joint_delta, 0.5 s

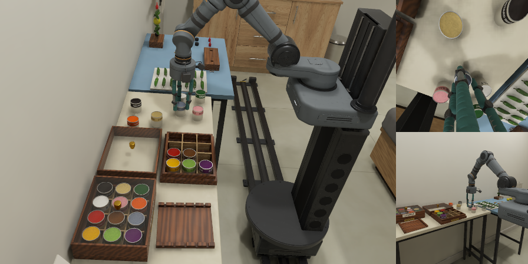R joints 3 -2 39 105 -11 42 -86, 591 -11 47, 0 -1 -100, 97 -25 0, 43. Torso joints 732. Base. Camera 560 1183 802, -4 -80 -60, -100 -1 7

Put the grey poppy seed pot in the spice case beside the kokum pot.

R483485406494468616497496
